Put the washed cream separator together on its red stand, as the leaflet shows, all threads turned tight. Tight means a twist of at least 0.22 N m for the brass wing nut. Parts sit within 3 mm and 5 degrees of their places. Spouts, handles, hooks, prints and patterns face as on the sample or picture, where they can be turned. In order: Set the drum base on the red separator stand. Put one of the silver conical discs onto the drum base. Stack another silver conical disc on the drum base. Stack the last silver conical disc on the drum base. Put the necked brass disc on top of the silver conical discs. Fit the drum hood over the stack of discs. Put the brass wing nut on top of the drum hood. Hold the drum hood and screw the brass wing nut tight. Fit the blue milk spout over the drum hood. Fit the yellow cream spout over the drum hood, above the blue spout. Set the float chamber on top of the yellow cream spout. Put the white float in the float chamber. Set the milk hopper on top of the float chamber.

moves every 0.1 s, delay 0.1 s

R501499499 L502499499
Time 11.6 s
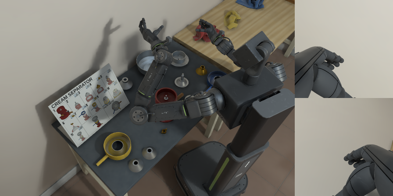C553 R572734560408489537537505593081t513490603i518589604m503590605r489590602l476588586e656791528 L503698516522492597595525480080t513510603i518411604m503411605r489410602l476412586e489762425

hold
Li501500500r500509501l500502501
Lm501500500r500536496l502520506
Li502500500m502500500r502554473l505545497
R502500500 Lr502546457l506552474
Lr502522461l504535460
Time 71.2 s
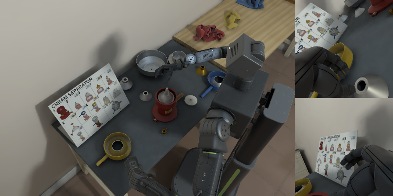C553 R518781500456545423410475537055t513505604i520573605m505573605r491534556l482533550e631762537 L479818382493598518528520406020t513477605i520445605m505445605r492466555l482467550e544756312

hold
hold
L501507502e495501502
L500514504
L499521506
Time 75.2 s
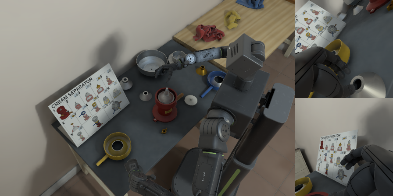C553 R518781500457546422410476536055t513505604i520573605m505573605r491534556l482533550e631762537 L479822381493598519528520406019t513477605i520445605m505445605r492466555l482467550e543757313

L500515505
L500514503t499504501
hold
hold
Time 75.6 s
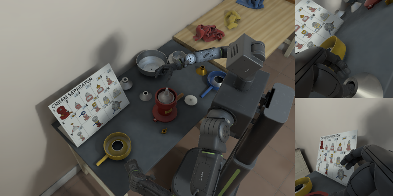C553 R518781500457546422410476536055t513505604i520573605m505573605r491534556l482533550e631762537 L478828383493598518528520406018t513476604i520445605m505445605r492466555l482467550e542760315

hold
hold
hold
R501500499 L502491497
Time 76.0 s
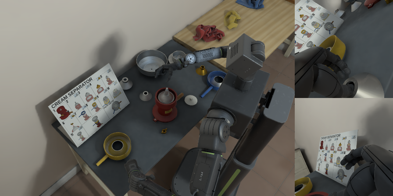C553 R518781500457546422410476536055t513505604i520573605m505573605r491534556l482533550e631762537 L478828383493598518528519406018t512476604i520445605m505445605r492466555l482467550e542761316

R501499499501500501500 L503481493
R502499499 L503468488
L504460485
L503462486
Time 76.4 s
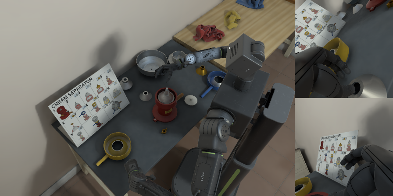C553 R518781499457546423410475536055t513505604i520573605m505573605r491534556l482533550e631762537 L479822381493598518528520406019t512477605i520445605m505445605r492466555l482467550e543758314

L502467488
L500470488
L500469487e513499497
L501471486e512503499
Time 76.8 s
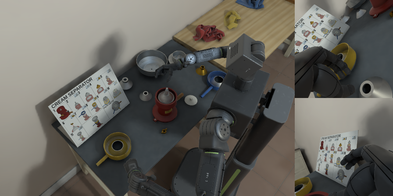C553 R518781499456546423410475536055t513505604i520573605m505573605r491534556l482533550e631762537 L479811377493598518528520406019t512477605i520445605m505445605r492466555l482467550e547753311

L502477488e513508501
L503492493e510514504
L502508500
L502524507
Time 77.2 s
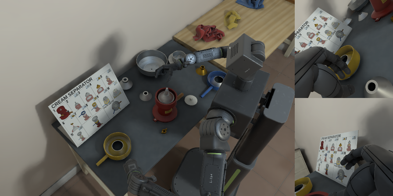C553 R518781499456546423410475536055t513505604i520573605m505573605r491534556l482533550e631762537 L479805373493598518528520406019t512477605i520445605m505445605r492466555l482467550e551755310

L501535511
L501535512
L500530510
L500518506
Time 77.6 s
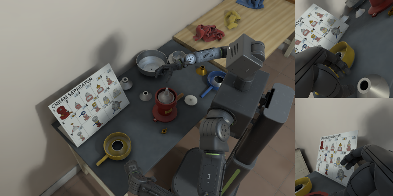C553 R518781499457546423410475536055t513505604i520573605m505573605r491534556l482533550e631762537 L479815376493598518528520406019t512477605i520445605m505445605r492466555l482467550e550759313

L500509503
hold
hold
hold
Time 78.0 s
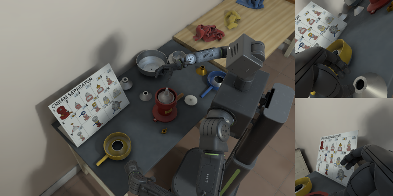C553 R518781499456546423410475536055t513505604i520573605m505573605r491534556l482533550e631762537 L479819378493598518528520406019t512477605i520445605m505445605r492466555l482467550e549762314

L500506502
L500513504
L499520506
L499522507
L499520507
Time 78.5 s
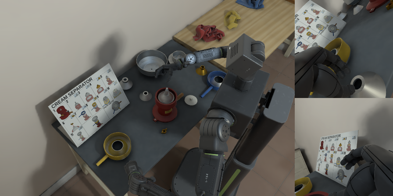C553 R518781499456546423410475536055t513505604i520573605m505573605r491534556l482533550e631762537 L479822379493598518528520406019t512477605i520445605m505445605r492466555l482467550e548763315

L500515505
L500516504
Lt501500501
hold
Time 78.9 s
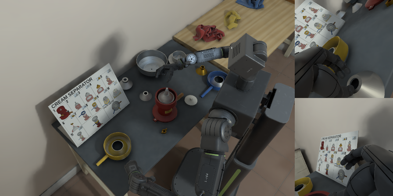C553 R519781499456546423410475536055t513505604i520573605m505573605r491534556l482533550e631762537 L479824380493598518528519406019t511477604i520445605m505445605r492466555l482467550e547765316

hold
Lt502499502
hold
Lt501497501i500506500m500504500
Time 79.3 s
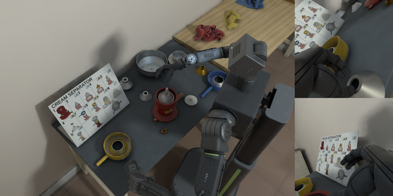C553 R519781499456546423410475536055t513505604i520573605m505573605r491534556l482533550e631762537 L478824380493598517528518406020t511477604i520445605m505445605r492466555l482467550e546764316

Lt501495500
R496501500 Li500506500m500504500
Li500506500m500504500
Li500506500m500504500
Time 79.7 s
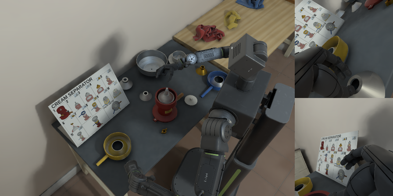C553 R519781499456546423410475536055t513505604i520573605m505573605r491534556l482533550e631762537 L478824380493598516528518406014t511477604i520451606m505449605r492466555l482467550e546764316

Li500506499m500504500
Lt501495500i500505499m500505500
Lm500504500
Lt501500500m500505500
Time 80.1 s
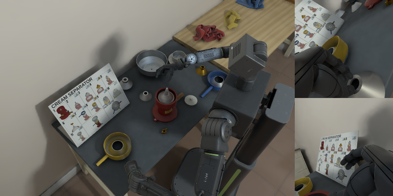C553 R519781499456546423410475536055t513505604i520573605m505573605r491534556l482533550e631762537 L478824380493598516528518406009t512477604i520457605m505453605r492466555l482467550e546764316

Lt501496500i499501500m500501500
Lt502492498i499502499m500502498r500500499l500500499
Lt502487497i498505498m500503497r500500497l501500498
Lt502487497
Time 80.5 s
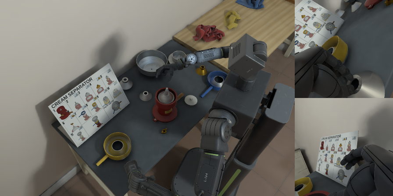C553 R519781499456546423410475536055t513505604i520573605m505573605r491534556l482533550e631762537 L478825381493598517528518406001t512472603i519461604m505457604r492466555l482467550e546764316

Lm500502499l501500498
Lt501500501i501496502m500498502r500500498l501500498
Lr500500498l500500498
L500510498
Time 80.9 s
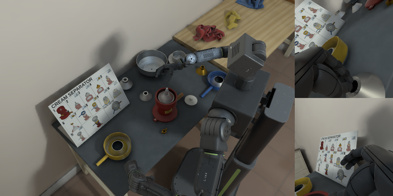C553 R519781500456546423410475536055t513505604i520573605m505573605r491534556l482533550e631762537 L478826381493598518528520406000t511471603i518464603m505459603r492466552l483467547e546766317

Lt501498500m500499501r499499499l500499499
R498501495 L500506498
R498502488 L500498498l500499500e499494497
R497503481499500499500 L501488499m500500501
R498503478 L502475502500501499500
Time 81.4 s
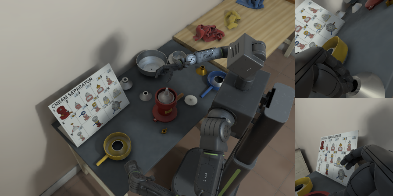C553 R519781499456546423410475536055t513505604i520573605m505573605r491534556l482533550e631762538 L478826381493598518528520406000t512471604i518463603m505458604r491465551l482466546e547765317

R500502478e493501501 L505465509501503500500t501494498i500501499m500503499
R501502480e496509496 L510463517501505500500t502491497i499504499m500504498r500499499l500500499
R501502484e498513494 L515465528502507500500t500498501i501498501m500500501r500501505l500501504
L520468539502508500500
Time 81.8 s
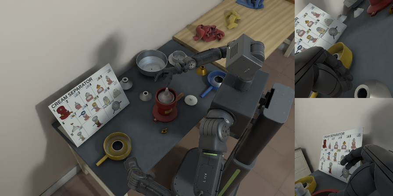C553 R518783491457546422410476536055t513505604i520573605m505573605r491534556l482533550e629763538 L480815384494598519525520405000t513468603i519461605m505460604r491465550l482466546e545759314

L524469548503509500500t500499501
L527468553503510500500t500496500
L528467556503511499500e469486505
L529466557503512499500t501495499i500501500m500502499e462484509
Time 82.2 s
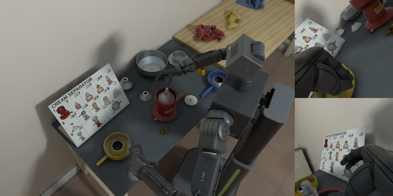C553 R517783489457545422410476536055t513505604i520573605m505573605r491534556l482533550e628764537 L486807397496598522517522404000t512468604i520460605m505459605r491466555l482467550e541757314

L529467557503512499500r500500498l500500498
L529467556504512500500l501500498
L529467556504512500500r500500497
L529466556504512500500t501496499l501500498
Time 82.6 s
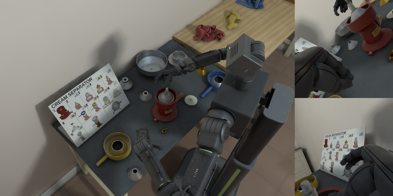C553 R517783489457546422410476536055t513505604i520573605m505573605r491534556l482533550e628763537 L495796416499597524505524403000t512466605i520459605m505459605r491466554l482467549e529753317

L529466557504512499500r500499498
L529466558504512499500
L528466559503512500500i499501499r500499499l500499499
L528465559503512500500
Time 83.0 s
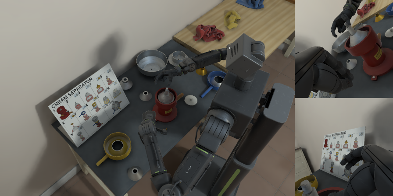C553 R517783489457546422410476536055t513505604i520573605m505573605r491534556l482533550e628763537 L504785434503596528492528404000t513466605i520459605m505459605r492466552l482467547e520763330

L529465558503512500500r500500499
L529465558504512500500
L529466557504512500500e472507573
L528466556504511500500e473496571
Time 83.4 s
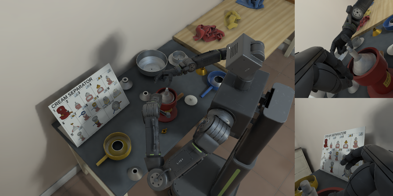C553 R517783490457545422410476536055t513505604i520573605m505573605r491534556l482533550e628763537 L513775453507595530480531407000t513466604i520459605m505459605r492466551l482466546e509772352

R501499499 L526469552503510500500e477491565
L523474546503509500500e480484555
L519483537502507500500e485485540
L514494527502506499500e492490527
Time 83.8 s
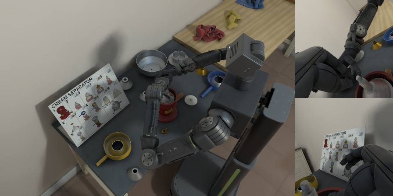C553 R517783490457545422410476536055t513505604i520573605m505573605r491534556l482533550e628763537 L521765470511594532469534411000t513466604i520458605m505459605r492466551l482466546e501770374

L510508517502504499500
L506520510502503499500
L503527504501502500500
L502528501
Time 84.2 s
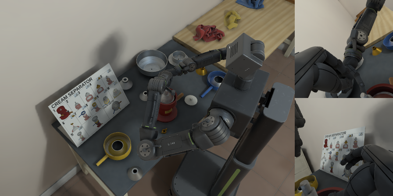C553 R518783490457545422410476536055t513505604i520573605m505573605r491534556l482533550e628763537 L525765478513594533464535413000t513466604i520458605m505459605r492466551l482466546e500769380

L501522500
hold
L500505499
hold
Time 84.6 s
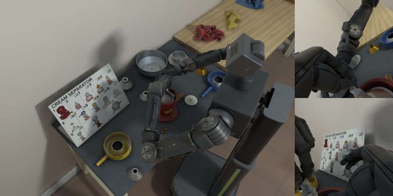C553 R518783490457545422410476536055t513505604i520573605m505573605r491534556l482533550e628763537 L525773479514594533463535414000t513466604i520458605m505459605r492466551l482466546e502772379

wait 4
R500499498
R500499497
hold
hold
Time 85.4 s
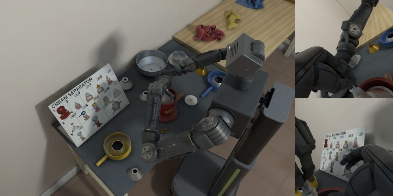C553 R517783490457545422410476536055t513505604i520573605m505573605r491534556l482533550e628763537 L525773479513594533463535414000t513465604i520458605m505459605r492466551l482466546e502772378

hold
hold
R501498504e500495503 L496497492500499500500t500498499i500501500m500500499
R502498511e501490506 L490494484500497500500t500503500i500495501m500495500r500500502l500500501
R502497520e503488507 L481489471499495500500t500509500i500489501m500489500r500501503l500501503
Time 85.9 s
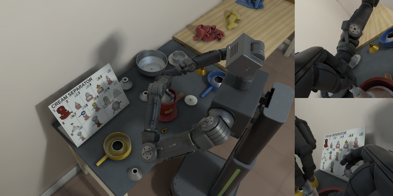C553 R517783490457545422410476536055t513505604i520573605m505573605r491534556l482533550e628764537 L525773478513594533463535414000t513466604i520458605m505458605r492466551l482466546e502772378

R502496524e506493503 L474486461499493500500t500511500i501487500m500487500
R502495523e506498500 L468482452498492500500i500490499r500501502
R502496518 L465481446498491500500m500495500r500500502l500500501
R502497510 L463483442497490500500i499498500
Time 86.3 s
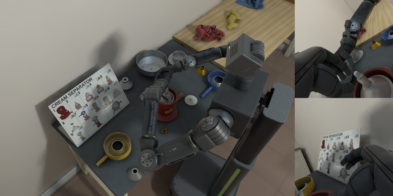C553 R518782497457546422410476536055t513505604i520573605m505573605r491534556l482533550e630761538 L517769468511594533469535411016t513475604i521446605m505446605r492467554l482467549e501768367

L463487440497489500500
L464493439497489500500
L466499437497489500500
L468507437497490500500
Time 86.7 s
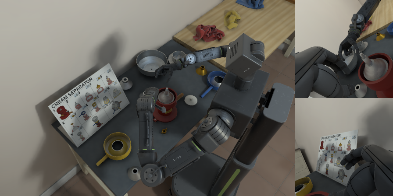C553 R518781499457545422410476536055t513505604i520573605m505573605r491534556l482533550e631761538 L505765449508595531480532407019t513477604i520444605m505445605r492467555l482467549e504760347

L471514436497490500500
L474522437497489500500
L478528439498490500500
L482534443497490501500e522388470
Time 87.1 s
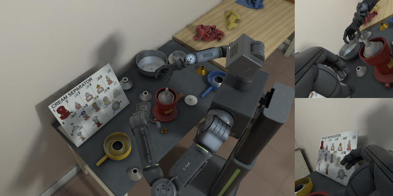C553 R518781499457545422410476536055t513505604i520573605m505573605r491534556l482533550e631761538 L495768429505595530491530405019t513477604i520444605m505445605r492467555l482467550e514746325

L483538445496489501500
L483543445496488502500
R500500501 L483545443496487501500
L486546443497488501500
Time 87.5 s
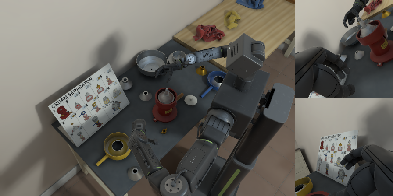C553 R518781499457545422410476536055t513505604i520573605m505573605r491534556l482533550e631761538 L489780411501596527502527404019t513477604i520444605m505445605r492467555l482467550e520716318

L488546444497489501500e515505490
L489547446497489501500e515513489
L490546448497490500500e513518490
L492543455497491500500e510519492
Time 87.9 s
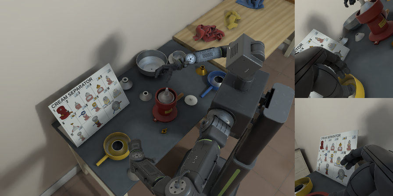C553 R518781499457545422410476536055t513505604i520573605m505573605r491534556l482533550e631761538 L484795393497597525514525404019t513477604i520444605m505445605r492467555l482467550e525716314

L493539463497493500500e505519495
L495537475498494500500e499522498
L495536486498495500500e496523502
L497532496e493523504
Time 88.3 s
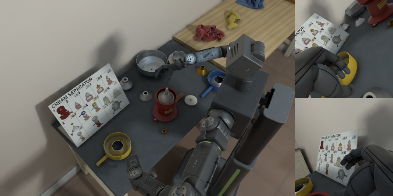C553 R518781499457546422410476536055t513505604i520573605m505573605r491534556l482533550e631761538 L481809380495597522523523405019t513477604i520444605m505445605r492467555l482467550e528722312

L498526502e492520505
L499516504e495513504
hold
L502503501
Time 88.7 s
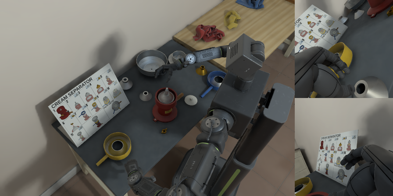C553 R518781499457546422410476536055t513505604i520573605m505573605r491534556l482533550e631761538 L479818379494598521526522406019t513477604i520444605m505445605r492467555l482467550e526729313

hold
hold
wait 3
R502499501 L501500501
hold
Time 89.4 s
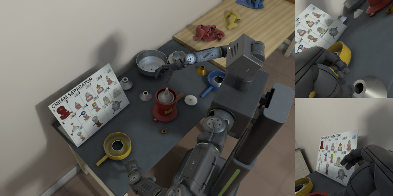C553 R518781499457545422410476536055t513505604i520573605m505573605r491534556l482533550e631761538 L479819379494598521526521406019t513477604i520444605m505445605r492467555l482467550e526729314

hold
hold
hold
R501500500 L501506503500499500500
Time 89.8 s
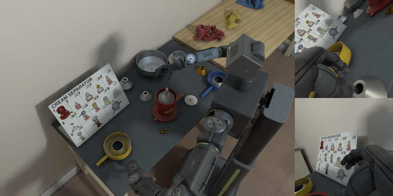C553 R518781500457546422410476536055t513505604i520573605m505573605r491534556l482533550e631761538 L479819380494598521526521406019t513477604i520444605m505445605r492467555l482467550e526729314

L501510505499499500500
L501510505
hold
hold
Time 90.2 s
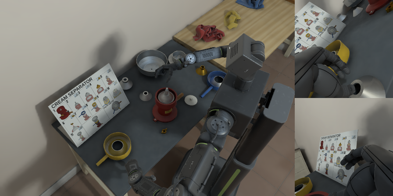C553 R518781500457546422410476536055t513505604i520573605m505573605r491534556l482533550e631761538 L479822381494598520527521406019t513477604i520444605m505445605r492467555l482467550e525731314

hold
L501499500
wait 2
L501499500500505500500
L501498500500511500500
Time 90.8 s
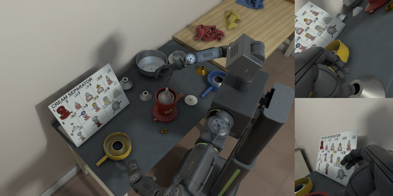C553 R518781500457546422410476536055t513505604i520573605m505573605r491534556l482533550e631761538 L479822381494598520527520406019t513477604i520444605m505445605r492467555l482467550e524732315

L501498500500518500500
L501498500500523500500
L501498500500525500500
L501498500500525500500e481499515
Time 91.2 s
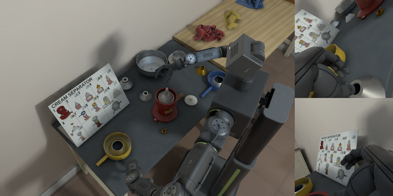C553 R518781500457545422410476536055t513505604i520573605m505573605r491534556l482533550e631761538 L480822381497598520511520403019t513477604i520444605m505445605r492467555l482467550e521731317

L501498500500523500500
L502500500500520500500e487504512
L502504502500514500500
L502509503
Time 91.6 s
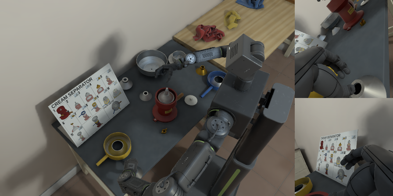C553 R518781500457545422410476536055t513505604i520573605m505573605r491534556l482533550e631761538 L480821381503598520486520403019t513477604i520444605m505445605r492467555l482467550e515731321

L502513505e491507510
L502514505e493509508
L503513505
L503511504
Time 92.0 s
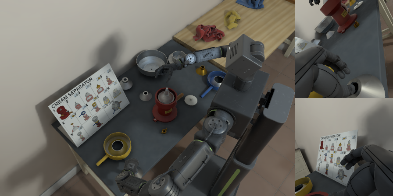C553 R518781500457546422410476536055t513505604i520573605m505573605r491534556l482533550e631761538 L480825382504598520479520404019t513477604i520444605m505445605r492467555l482467550e512733324

L502507503
hold
hold
hold
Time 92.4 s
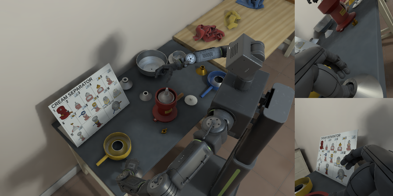C553 R518781500457546422410476536055t513505604i520573605m505573605r491534556l482533550e631761538 L481828383504598520479521404019t513477604i520444605m505445605r492467555l482467550e511734325

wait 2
Lt500495500i500505500m500504500
hold
Li500505500m500505500
Lt500496500i500505500m500505500
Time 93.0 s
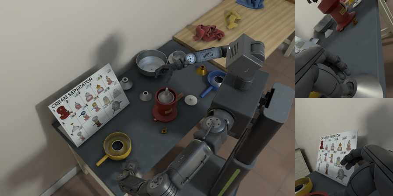C553 R518781500457545422410476536055t513505604i520573605m505573605r491534556l482533550e631761538 L481828383504598520479520404012t513473604i520448605m505448605r492467555l482467550e511734325

Lt500496500i500505500m500505500
Li500505500m500505500
Lt500501500i500501500m500503500
Lt500496499i500502499m500501499
Lt501490497i499504498m500503498r500500498l501500499
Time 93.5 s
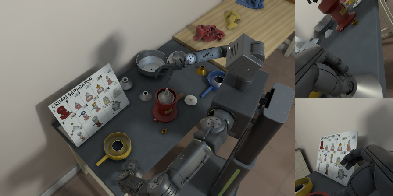C553 R518781500457545422410476536055t513505604i520573605m505573605r491534556l482533550e631761538 L481828383504598520479521404006t513472605i520453606m505453606r492467555l482467550e511734325

Lt501486495i499505497m500504497l501500498
R501500496 L501495500i499505498r500500497
R501501488 L501487500t501488496i499506498m499506497l501500498
R500502482500500501500 L502477501t501490497r500500498l500500498
